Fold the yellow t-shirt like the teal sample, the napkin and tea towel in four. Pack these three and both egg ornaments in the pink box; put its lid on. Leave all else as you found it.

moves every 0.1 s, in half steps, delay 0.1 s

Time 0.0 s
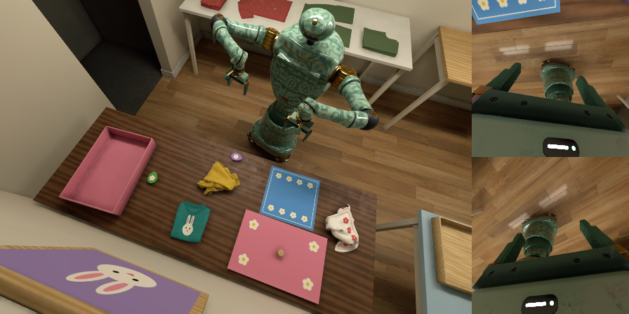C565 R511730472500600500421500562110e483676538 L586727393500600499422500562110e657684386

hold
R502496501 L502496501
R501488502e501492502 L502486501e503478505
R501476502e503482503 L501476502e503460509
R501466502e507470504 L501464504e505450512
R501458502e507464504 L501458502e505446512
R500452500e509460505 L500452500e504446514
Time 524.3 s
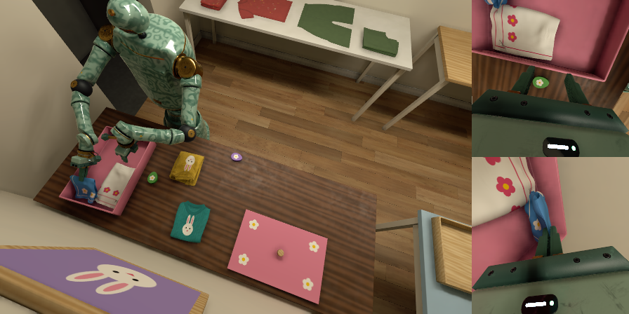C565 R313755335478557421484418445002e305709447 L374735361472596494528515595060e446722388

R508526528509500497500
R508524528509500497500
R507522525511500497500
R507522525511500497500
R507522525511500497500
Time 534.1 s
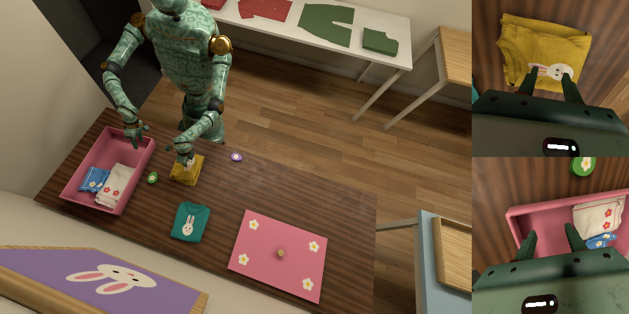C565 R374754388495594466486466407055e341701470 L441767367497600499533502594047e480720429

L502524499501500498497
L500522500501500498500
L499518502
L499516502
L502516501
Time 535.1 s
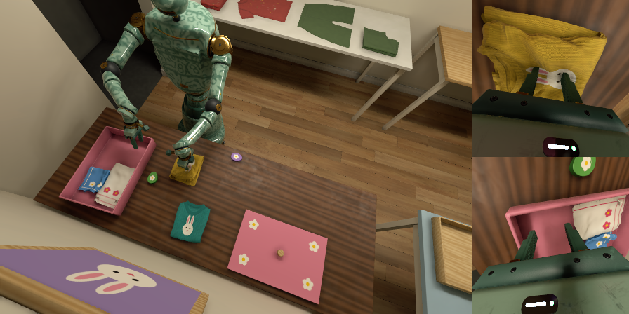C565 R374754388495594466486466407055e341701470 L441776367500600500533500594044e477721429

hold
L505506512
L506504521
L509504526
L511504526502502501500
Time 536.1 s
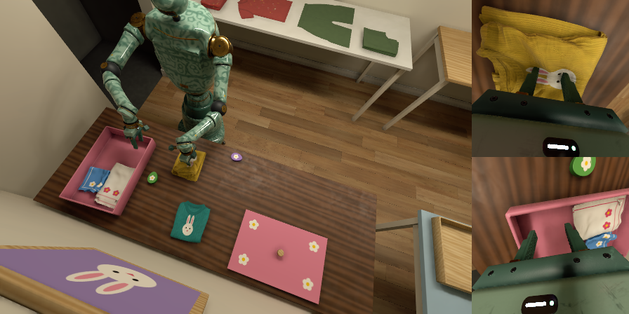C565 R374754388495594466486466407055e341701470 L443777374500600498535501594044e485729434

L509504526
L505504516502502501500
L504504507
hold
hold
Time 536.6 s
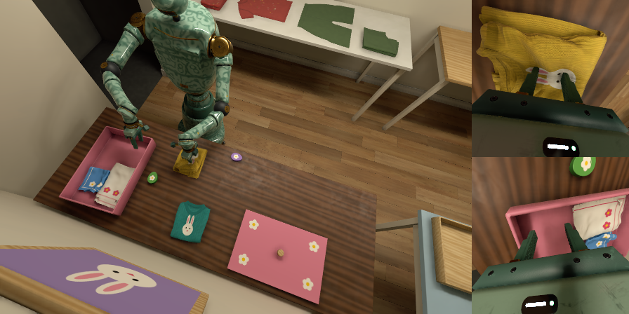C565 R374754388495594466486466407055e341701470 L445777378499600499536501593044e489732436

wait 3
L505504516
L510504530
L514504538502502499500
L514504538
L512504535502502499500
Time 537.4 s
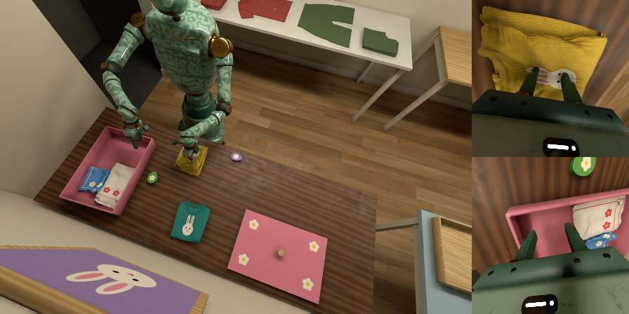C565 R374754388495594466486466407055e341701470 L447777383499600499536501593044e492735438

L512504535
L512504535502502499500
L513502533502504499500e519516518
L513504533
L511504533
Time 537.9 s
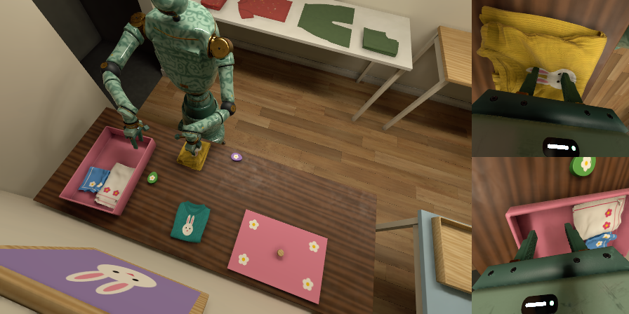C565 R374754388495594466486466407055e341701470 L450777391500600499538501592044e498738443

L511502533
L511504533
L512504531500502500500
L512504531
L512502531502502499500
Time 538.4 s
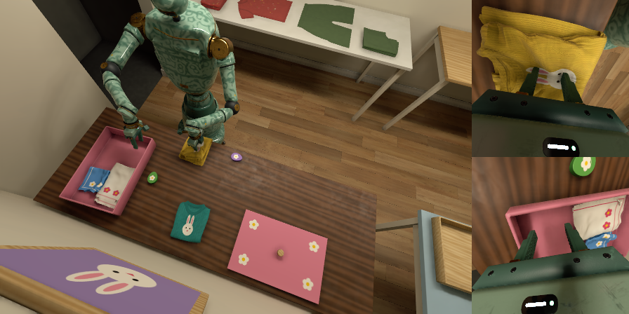C565 R374754388495594466486466407055e341701470 L452777398500600499539501592044e505740446

L510502530
L510504530
L510504528
L507502519
L503502509502502499500
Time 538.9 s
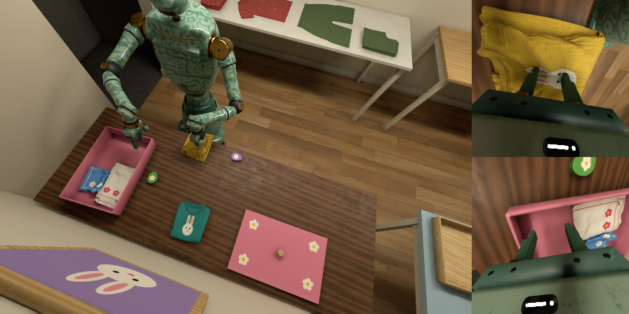C565 R374754388495594466486466407055e341701470 L455777406500600499540501592044e510741449

hold
hold
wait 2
L500494500500500500500
L502484501
L501478502500498500500
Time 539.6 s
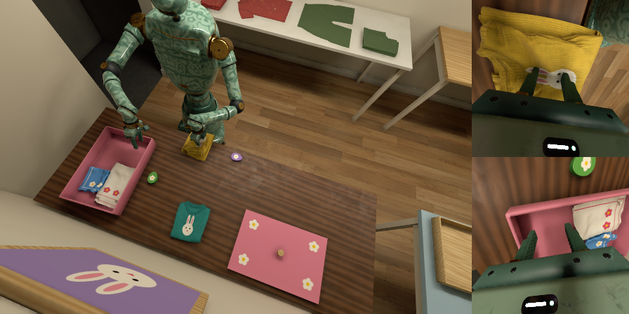C565 R374754388495594466486466407055e341701470 L455776406500600499541500591044e511740449

L500474500500498500509
L499474498491496503500
L499474498481494507509
L500472500476494509500
L499470498476494509508
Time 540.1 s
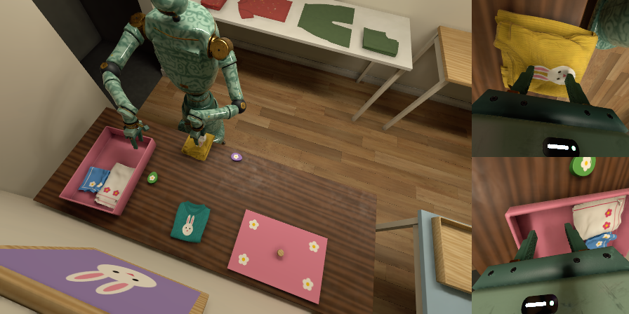C565 R374754388495594466486466407055e341701470 L455770406498600493538508592062e514738448

L499470498476494509500
L499470498476494509500
L500480500484496505500e507512519
hold
hold
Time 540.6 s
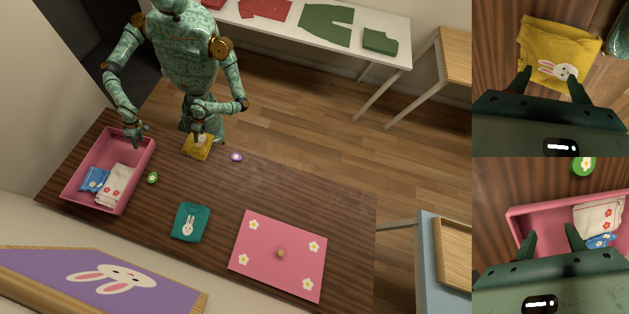C565 R374754388495594466486466407055e341701470 L455763405490596472531529590070e518741453

L500500500500500500500
B499500500
B490500500
B475500501
B463500501
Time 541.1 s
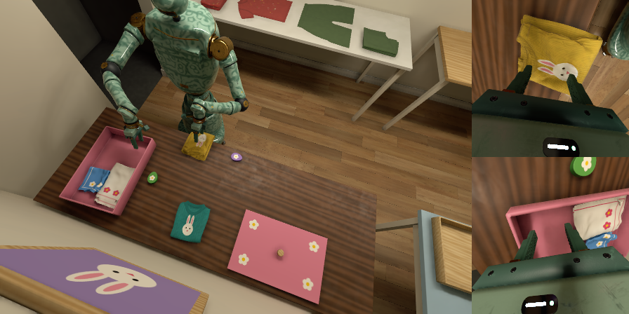C565 R374754388495594466486466407055e341701471 L455763406491596472531529590070e518741454

B461500501
B470500500
B486500500
hold
hold
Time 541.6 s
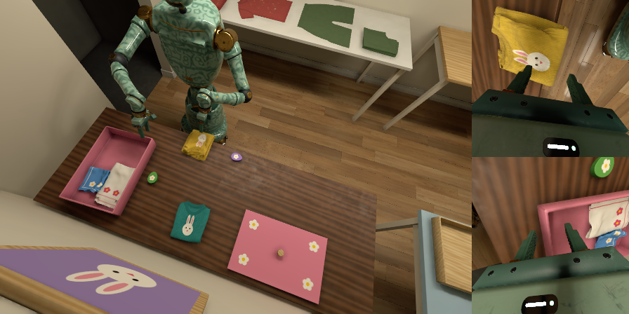C565 R380753404495594466486465407055e347701486 L461763422490595472531530590070e523741470

hold
hold
hold
hold
L504502514488500505503
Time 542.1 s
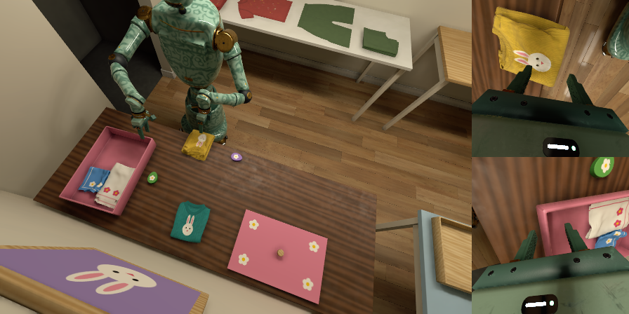C565 R380754403495594466486466407055e347701485 L461763421490596472531530590070e523741469

L508502530476500509507
L508502534472500510500
L508506530470500510504
L507510525470500510500
L506510523470500510503
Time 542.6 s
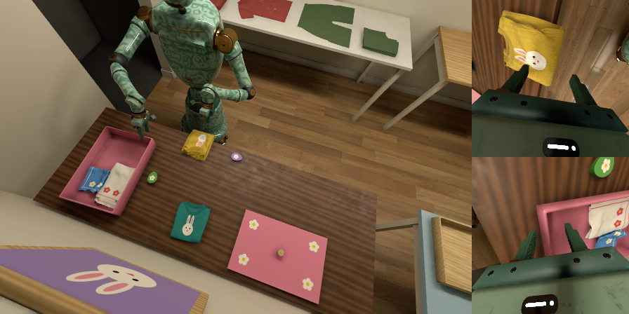C565 R380754403495594466486466407055e347701485 L462764427484588454528548583081e531745482

L505510518470500510500
L506510514470500510500
L505512510472500510500
L503514509472500510500
L502518507470500510500
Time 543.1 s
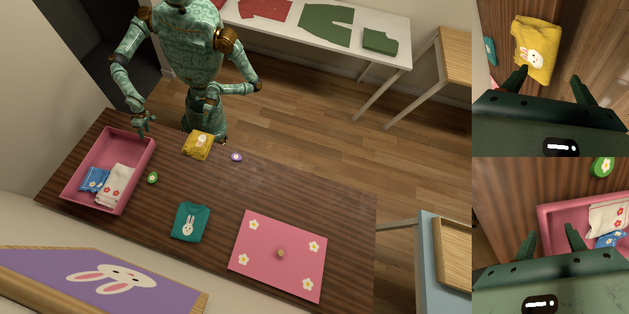C565 R380754403495594466486466407055e347701485 L464767432477571433523571567084e542743496

L503522505470500510503
L503524505470500510500
L501524502472502510500
L499514502481502507500
L499504502493500502500
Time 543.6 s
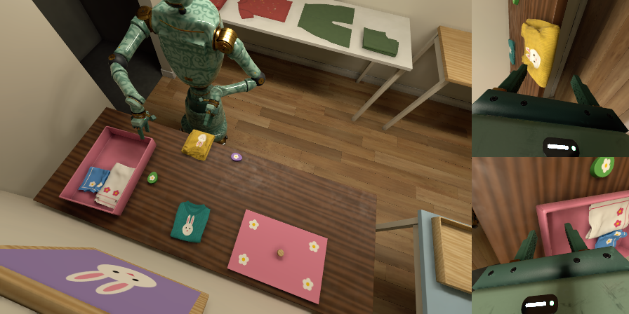C565 R380754403495594466486466407055e347701485 L464773433471548417516588546087e547741507

hold
hold
hold
hold
L493506483498500501497
L483514468496500501500
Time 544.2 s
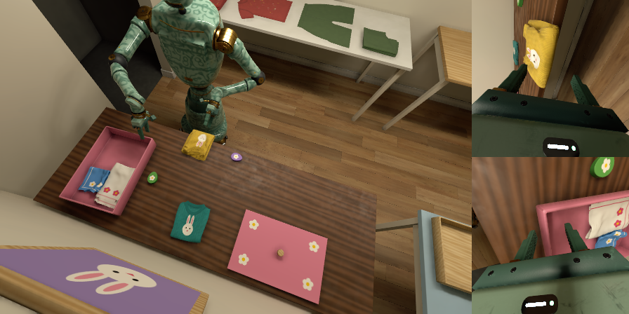C565 R380754403495594466486466407055e347701485 L464774433470545416515589543087e547741508

L480516463496500501500
L481512465496500501500
L487508467496500501500
L488504469
L490502472498500501500
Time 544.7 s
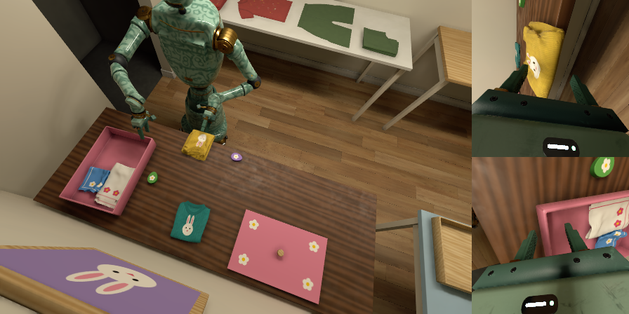C565 R380754403495594466486466407055e347701485 L459778423470542414514591539084e540746504

L490502472499500502497
L492500472
L491498474
L492500479
L493500481500500500495
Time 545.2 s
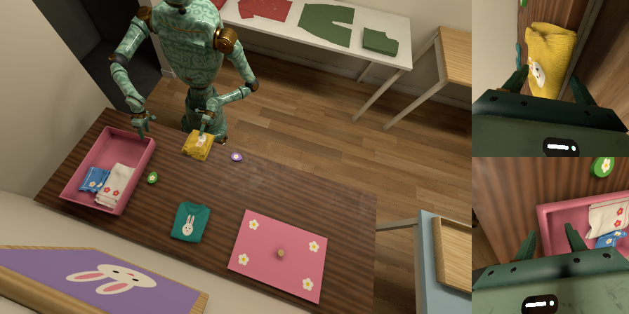C565 R380754403495594466486466407055e347701485 L457778415470541414513591539081e537747499

L497498489
L499498496500500500480
L499494502
L502492507500500500480
L503494509
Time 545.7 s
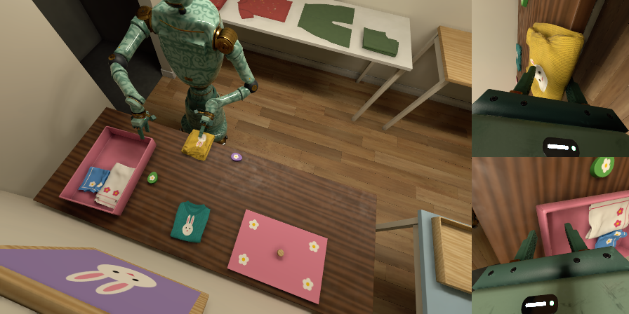C565 R380754403495594466486466407055e347701485 L456777414470541414513591539042e535748497

L505498512
hold
L501500502
hold
hold
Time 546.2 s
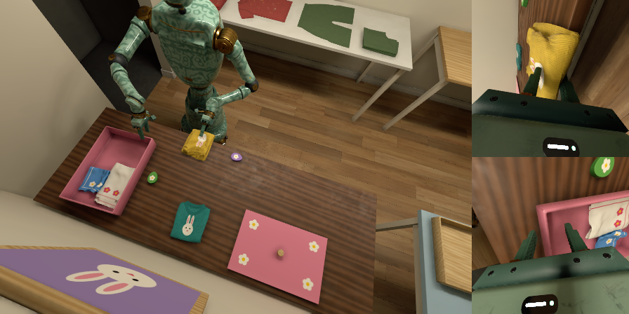C565 R380754403495594466486466407055e347701485 L457777415470541414513591539036e536747498

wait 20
L499498502500500500490
L499500502500500500490
L499500502500500500503
hold
L502498501500500500492
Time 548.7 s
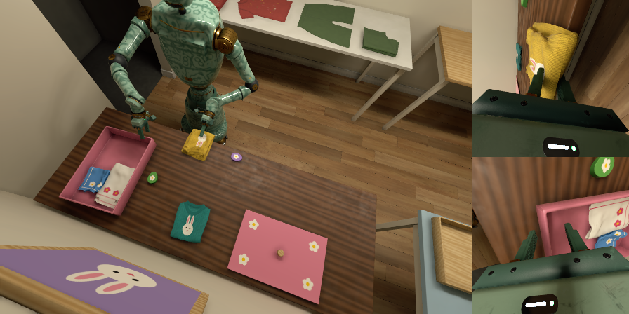C565 R380754403495594466486466407055e347701485 L457777415470541414513591539027e536747498

L501500502500500500490
hold
hold
L500498500498500499493
hold
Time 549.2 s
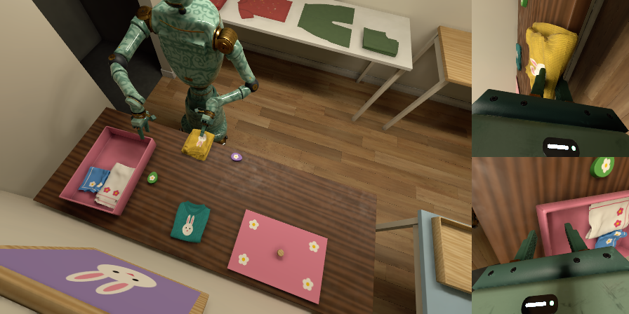C565 R380754403495594466486466407055e347701485 L457777416470541414513591539019e536747498

L501500502
hold
L501500502500500500495
hold
hold
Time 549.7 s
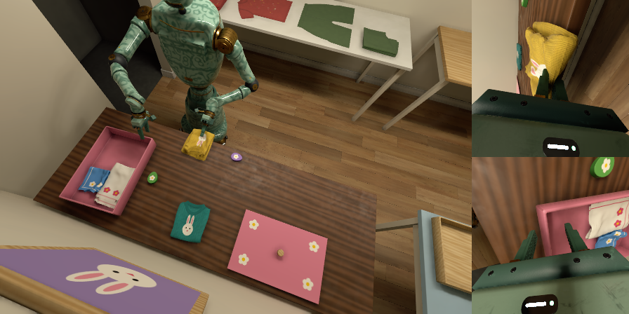C565 R380754403495594466486466407055e347701485 L457777416470541414513591538008e536747499

hold
hold
hold
L499500502
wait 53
L502492501
L500484500
L500478500
L498476499502500501500
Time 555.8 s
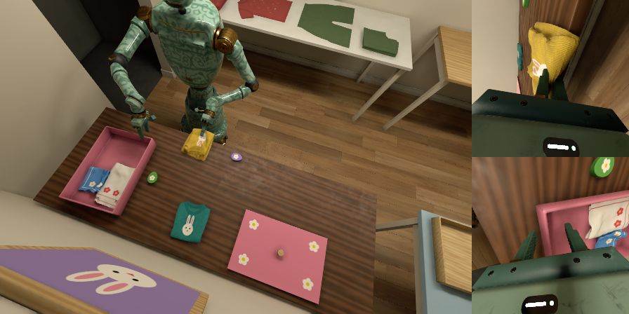C565 R380754403495594466486466407055e347701485 L457776416470541414513591538008e537747499

L499476498502500499500
L499476496502500499500
L500474494504500499500
L498472493
L496472493502500499500
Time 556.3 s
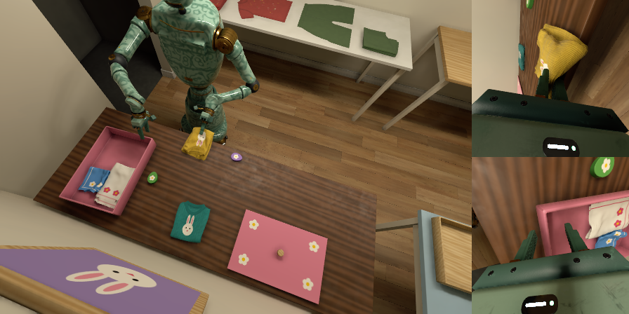C565 R380754403495594466486466407055e347701485 L457769415470544415514590541008e537746496

L496472493503500497500
L497482495
L501494498502500501500
hold
hold
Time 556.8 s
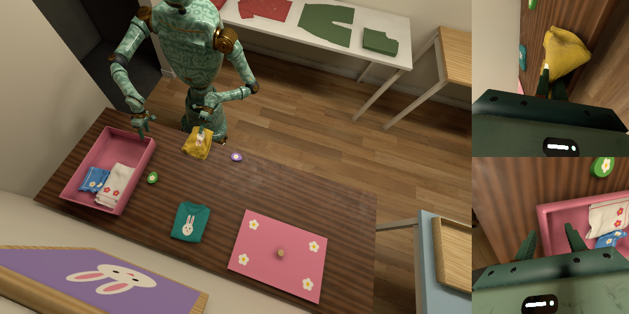C565 R380754403495594466486466407055e347701485 L456765413471546416515589543008e537746493

L499498502
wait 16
R499496504 L500496500
R488488513502502501500 L498484493
R477478522504504501500 L496470486
R470474530504506501500 L494464486
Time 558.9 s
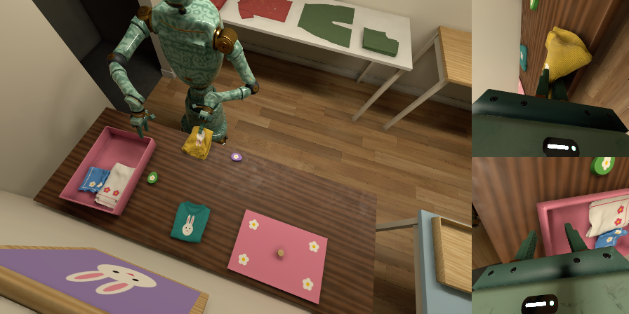C565 R378752405494594467485466407055e345700486 L456763412470546416515589543008e536746492

R468474536504506501500 L492462485
R467476538504506501500 L493464483
R467476540504506501500 L493462481
R466478542506506502500 L495462482
R463478545506506502500 L493462483
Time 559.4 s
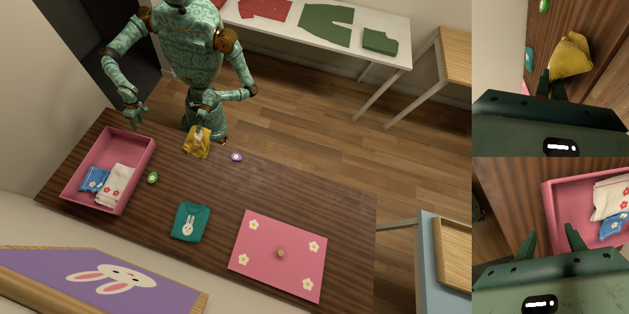C565 R370746414492595470481469407055e335697491 L454754408471546416515589543008e534745486

R459480550504504501500 L493464483
R456480556502504499500 L491464481
R454480561503504497500 L492464479
R452480567505506497500 L492464479501500498500
R449480570504506499500 L492464479
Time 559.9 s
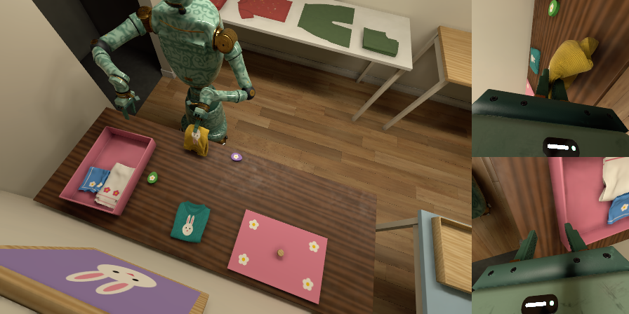C565 R358741429491596473476471407055e323693502 L452744402471546416515589543008e529744479

R449482572502504499500 L490464478
R450484566503504497500 L489464482502500501500
R454488561505506497500 L490464484
R458490554503504497500 L492462485
R463492547504502495500 L493464488
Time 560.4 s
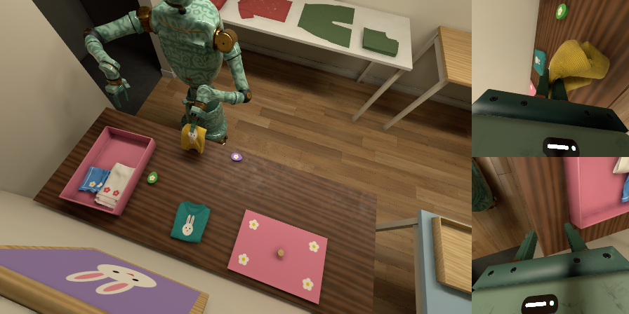C565 R346737447492597476471474408055e311690519 L449734397471547417515588545008e523743472

R464494541504502495500 L494462492501500498500
R467496538502502494500 L492462493502500499500
R470496535500500492500 L489460495
R473496534502500492500 L489460495
R474498530502500494500 L489460496501500498500
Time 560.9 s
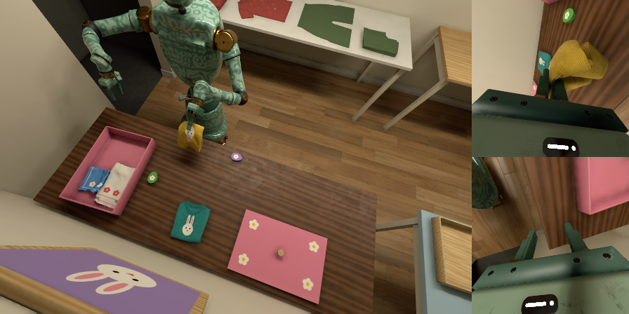C565 R337735457497597477469477408055e305689533 L447724395471548418516587546008e517741465

R475498526500500494500 L490460497502500499500
R478498523500500492500 L490458499
R482498519502500494500 L489460501
R488498511501502496500 L494476500
hold
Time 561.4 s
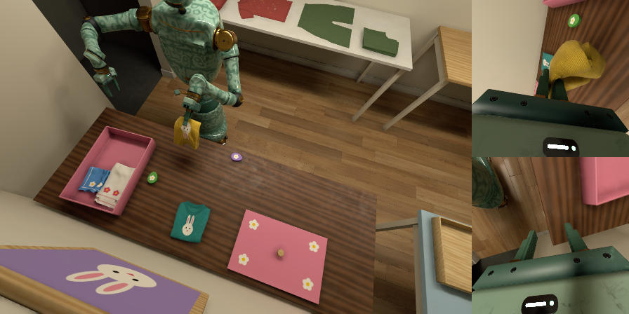C565 R331735463503597478468480407055e303688542 L444714394471550418516587547008e509737459

R500500500500500500500
hold
L499498502
hold
hold
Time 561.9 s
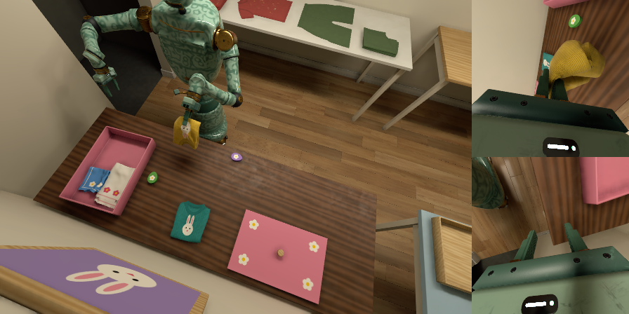C565 R331735463503597478467480408055e303688543 L444714394471550418516587547008e508737458

hold
hold
hold
hold
hold
